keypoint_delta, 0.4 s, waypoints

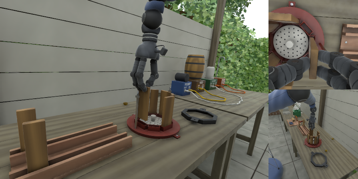R 50 105 581, -4 100 -5, -77 -6 -64, 7, tips 0 -15 176, 15 15 178, -15 14 178. Base. Camera 297, 1 20 98, 100 -6 0

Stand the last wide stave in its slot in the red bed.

R502503499492500496502500505t500525486i500479490m500478490 B500500500
